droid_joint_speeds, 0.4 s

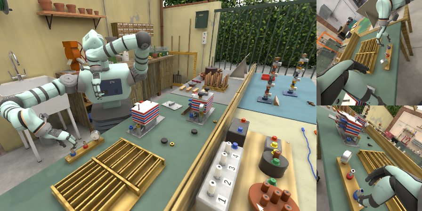R joints 71 69 -48 95 -91 80 129, 535 -199 83, -19 8 -98, 38 93 0, 36, tips 13 15 105, 20 64 105, 5 63 105. L joints 150 38 -83 122 -103 99 -96, 322 -47 241, -14 1 -99, -99 -3 14, 81, tips 13 10 103, 18 -89 104, 3 -90 105. Torso joints 150. Base. Camera 1175 46 537, -86 26 -44, 30 95 -3

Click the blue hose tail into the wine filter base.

[-0.02, 0.00, 0.00, 0.00, -0.01, -0.03, 0.01, 0.56, 0.000, 0.000, 0.000, 0.000, 0.000, 0.000, 0.000, 0.000, 0.000, 0.00, 0.00, 0.00, 0.00, 0.00, 0.00, 0.00, 0.00, 0.000, 0.000, 0.000, 0.000, 0.000, 0.000, 0.000, 0.000, 0.000, 0.000, 0.000, 0.000, 0.000]
